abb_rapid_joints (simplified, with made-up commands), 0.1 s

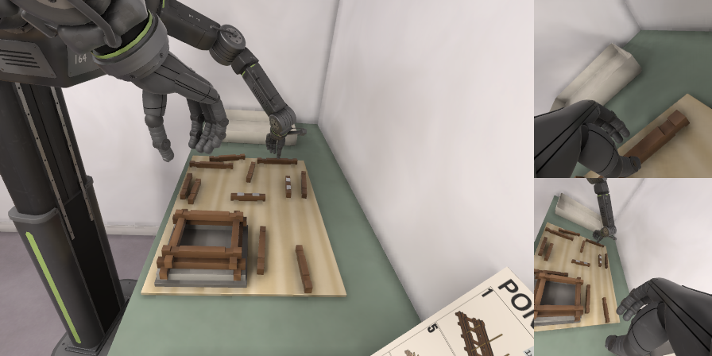R joints 130 86 -125 116 115 -62 -35, 425 -310 397, 0 0 -100, 50 86 0, 28, tips 12 19 105, 17 60 106, 3 60 105, -11 60 103, -23 62 91. L joints 67 36 -116 59 64 -75 144, 506 401 53, 0 0 -100, 22 -97 -1, 27, tips 13 -19 105, 17 -59 106, 3 -59 105, -10 -59 102, -23 -62 91. Torso joints 931. Base. Camera 557 -619 556, -7 85 -52, 99 13 8
T_ROB_R: MoveAbsJ [129.6,86.1,-124.8,115.7,114.7,-61.8,-35.5], v10, fine, tool0;
T_ROB_R: g_MoveTo 28.4;
T_ROB_R: Set_thumb [12.4,18.7,104.7];
T_ROB_R: Set_index [17.4,59.8,105.5];
T_ROB_R: Set_middle [3.4,59.7,105.4];
T_ROB_R: Set_ring [-10.5,60.0,102.6];
T_ROB_R: Set_little [-23.1,61.6,91.5];
T_ROB_L: MoveAbsJ [67.1,36.2,-115.7,58.8,64.2,-74.6,143.6], v10, fine, tool0;
T_ROB_L: g_MoveTo 27.2;
T_ROB_L: Set_thumb [12.9,-19.4,105.0];
T_ROB_L: Set_index [17.2,-59.1,105.5];
T_ROB_L: Set_middle [3.2,-59.3,105.3];
T_ROB_L: Set_ring [-10.2,-59.3,102.5];
T_ROB_L: Set_little [-23.2,-61.7,91.5];
Set_torso [930.6];
Set_base [0.0,0.0,0.0];

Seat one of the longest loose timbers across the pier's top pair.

T_ROB_R: g_MoveTo 28.3;
T_ROB_R: Set_thumb [12.6,18.2,104.7];
T_ROB_R: Set_middle [3.5,59.7,105.4];
T_ROB_R: Set_ring [-10.5,60.6,102.6];
T_ROB_R: Set_little [-23.0,61.8,91.5];
T_ROB_L: MoveAbsJ [65.2,34.3,-115.4,55.0,64.0,-72.8,143.1], v200, fine, tool0;
T_ROB_L: g_MoveTo 15.9;
T_ROB_L: Set_thumb [12.9,-26.4,105.0];
T_ROB_L: Set_index [17.2,-53.1,105.5];
T_ROB_L: Set_middle [3.2,-54.3,105.3];
T_ROB_L: Set_ring [-10.3,-53.3,102.5];
T_ROB_L: Set_little [-23.2,-56.7,91.5];
Set_base [-0.1,0.0,0.0];
